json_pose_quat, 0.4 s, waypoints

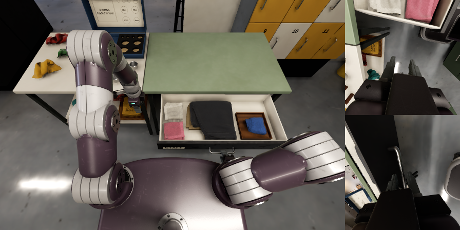R 250 -290 44, 71 0 -70, -70 -1 -71, 28. L 457 178 231, 1 0 -100, -100 -1 -1, 39. Base. Head 0 60. Camera 9 -2 928, 50 0 -87, 0 -100 0
{"right": {"position": [0.250, -0.290, 0.044], "rotation": [0.271, -0.655, 0.650, -0.274], "gripper": 0.028}, "left": {"position": [0.457, 0.178, 0.231], "rotation": [0.002, -0.709, 0.705, -0.002], "gripper": 0.039}, "base": [0.000, 0.000, 0.000], "head": [0.000, 1.049]}

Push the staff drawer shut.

{"right": {"position": [0.264, -0.289, 0.031], "rotation": [0.270, -0.654, 0.651, -0.273]}, "left": {"position": [0.457, 0.179, 0.231]}}
